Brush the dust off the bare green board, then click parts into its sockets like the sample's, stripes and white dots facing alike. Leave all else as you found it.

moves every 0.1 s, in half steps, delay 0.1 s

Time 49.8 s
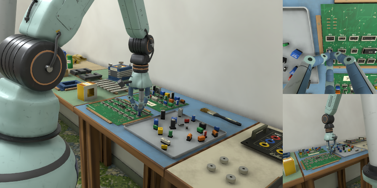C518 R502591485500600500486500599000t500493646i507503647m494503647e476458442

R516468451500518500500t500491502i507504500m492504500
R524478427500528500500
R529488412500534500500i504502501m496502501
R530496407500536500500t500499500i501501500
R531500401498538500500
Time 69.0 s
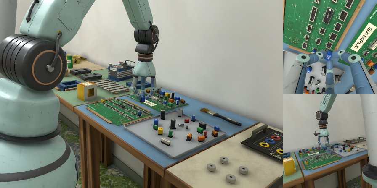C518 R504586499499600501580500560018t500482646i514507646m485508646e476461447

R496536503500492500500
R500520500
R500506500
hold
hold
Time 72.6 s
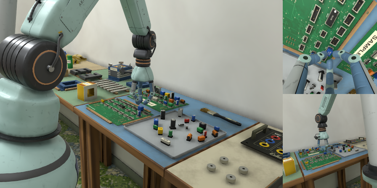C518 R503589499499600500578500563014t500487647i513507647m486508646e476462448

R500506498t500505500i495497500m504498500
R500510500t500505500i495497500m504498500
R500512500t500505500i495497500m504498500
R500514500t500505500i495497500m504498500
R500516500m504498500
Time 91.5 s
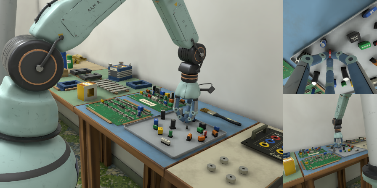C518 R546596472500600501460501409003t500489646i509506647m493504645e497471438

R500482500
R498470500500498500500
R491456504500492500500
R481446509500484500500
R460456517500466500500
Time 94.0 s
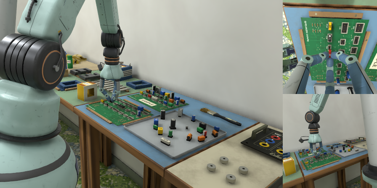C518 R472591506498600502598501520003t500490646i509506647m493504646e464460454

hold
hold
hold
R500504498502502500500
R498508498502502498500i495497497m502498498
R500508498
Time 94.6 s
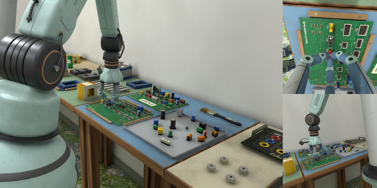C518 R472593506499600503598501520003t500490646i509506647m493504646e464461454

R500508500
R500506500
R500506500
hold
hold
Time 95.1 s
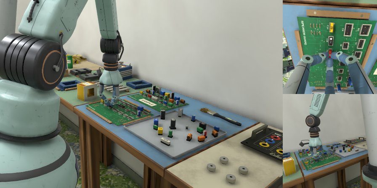C518 R472595506499600503598500520003t500490646i508506646m493504646e464462455

hold
R500496500
R500492500
R500492500
R500492500m502500500
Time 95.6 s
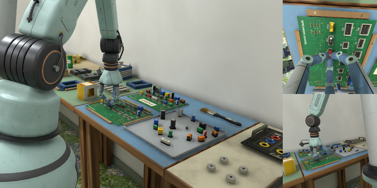C518 R472594506499600503598500520003t500490646i508506646m493504645e464461454

hold
hold
hold
R499502504498494502500
R499504504497488505500
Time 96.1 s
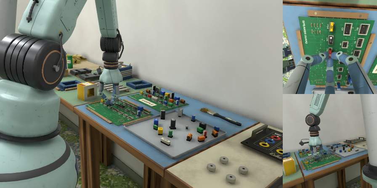C518 R471593506499600503598500520003t500490646i508506646m493504646e464461454

R500506502497490505500
R500508500
R500506500
R500506500
hold
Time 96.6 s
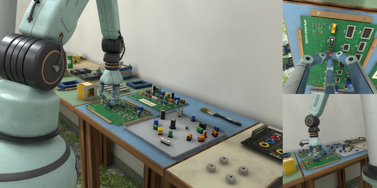C518 R471595506496600501597503526003t500490646i508506646m493504646e465462456

hold
R500498500i496495498m503499498
R500496500
R500494500
R500492500
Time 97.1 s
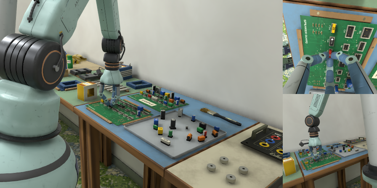C518 R471595506496600501597503526003t500490646i508506647m493504646e465462455

hold
R500498500
hold
hold
R502500500505502495500
R500500498510502490500
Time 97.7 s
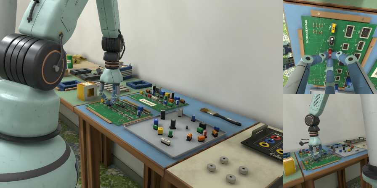C518 R471594506497600502597503525003t500490646i508506647m493504646e464461455

R500502498510502490500
R498502498510502490500
R498502500
R500504500
R500506500
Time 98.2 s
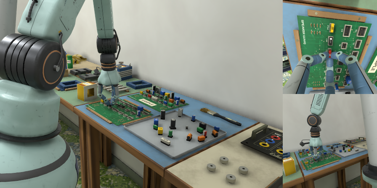C518 R471594506505599510597493524003t500490646i508506647m493504646e463460453

R500506500
R500504500
hold
hold
R500498500
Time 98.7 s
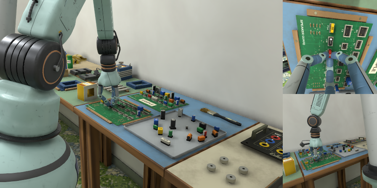C518 R471595506504599510597493524003t500490646i508506647m493504646e463460454

R500494500
R500492500
R500492500
hold
hold
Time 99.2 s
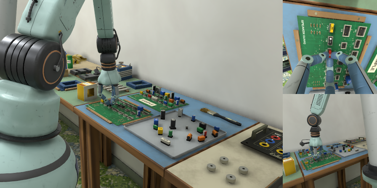C518 R471593506505599510597493524003t500490646i508506647m493504646e463459453

hold
R502502500496502503500
R502504500493502507500
R500506500495502507500
R498506500
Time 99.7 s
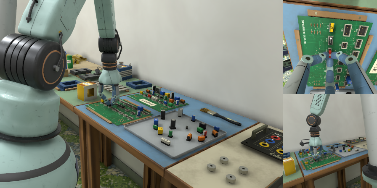C518 R472594506501600506597498523003t500490646i508506647m493504646e464460454

R500506500
R500506500
hold
hold
hold
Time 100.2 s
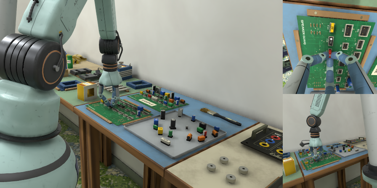C518 R471595506501600506597498523003t500490646i508506647m493504646e464461454

R498502500t499513493i483489488m513492491
Rt500515492i481488487m516491489
Rt500505498i494496497m505497497
Rt500497501i502500501m498501501
R500502502t500495501i504501501m496502501
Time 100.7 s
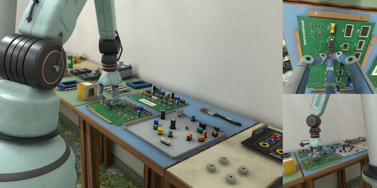C518 R471595506501600506597498523003t500490646i508507647m493504645e464461454

Rt500494500i505502500m495503500
hold
Ri504502500m496502501
Ri502501500
Ri501500500m498501501
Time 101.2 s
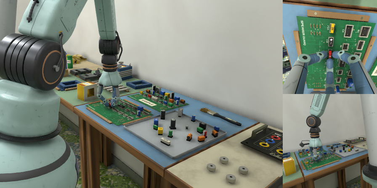C518 R471596506501600506597498523015t500484646i513509647m488507646e464461455

R500498500
R500496500
R500492500
R500486500m499500500
R500482500
R500482500500498500500t500504500i496497500m504498500
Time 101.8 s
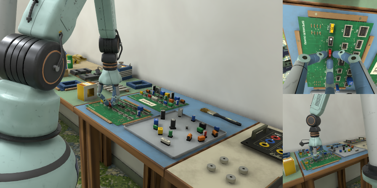C518 R471593506501600506597498523015t500484646i513509647m487508647e463460453

R498486500498488500500
R496492501496474501500t500504500i495497500m504498500
R494498503494460501500t500504501i495497500m505497500
R492500503494450499500t500504500i495497500
R492500503494454499500t500505500i495497500m505497500
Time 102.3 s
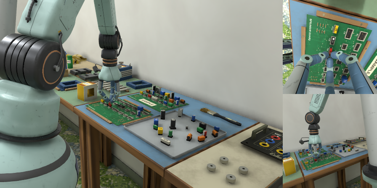C518 R470591506500600503590499544004t500490647i508505647m492505647e463459453

R494500503496466499500t500506500m504497500
R498506500498482500500t500511494i486492490m514492491
R500510500t500507497i490494495m509495495
R500512500t500505497i493496496m507496496
R500514500t500505498
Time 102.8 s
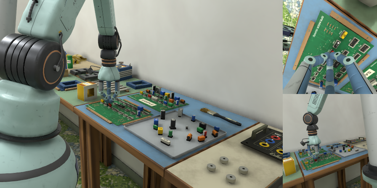C518 R469592507500600501578500563000t500493647i505503647m493503647e463460455

R500520500
R500524500
R500530500t500505497m507497496
R498536500i497499499
R496538503
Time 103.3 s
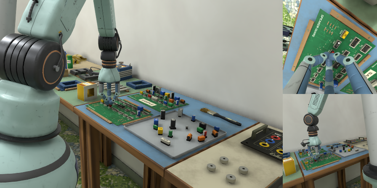C518 R470593506500600501578499562000t500491648i502502645m491501647e463461456

R497536505t500506497m507499498
R495534505t500506497i500500501
R499524504i506501504
Ri509502506
hold
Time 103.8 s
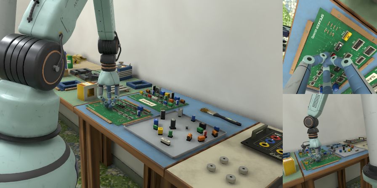C518 R469596506500600501578499562006t500491647i492499638m484496648e463463457

hold
Rt500506497
R501510504
R501502504
R501494504
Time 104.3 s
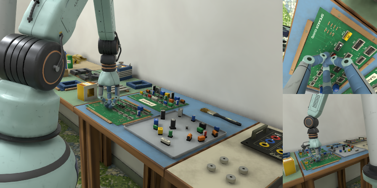C518 R469596506500600501578500562005t500491647i493499638m484497648e463463457

R499488504
R498484502
R500480500
R502482500500504500500t500504498i508501504m508498496
R502490498500514500500t500498498i513504505m502501497
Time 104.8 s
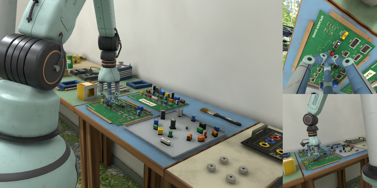C518 R469592507500600501579500562002t500492647i496502641m487499648e463460455

R502494500500522500500t500492499i520508506m495505498
R504494499498528500500t500490499i519508504m492507499
R504494499498530500500i512505502m495509501
R504496499500532500500t500496501
R504496497500534500500i502500501
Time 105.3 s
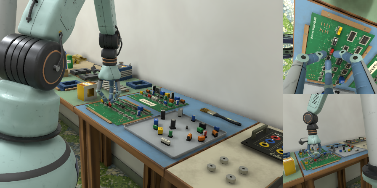C518 R470590507500600500592500540022t500482646i516510646m482507647e463460454

R504494497500532500500m501502500
R504494499500528500500t500501500i499499500
R504496499500526500500
R502498500500518500500
Rm501500500
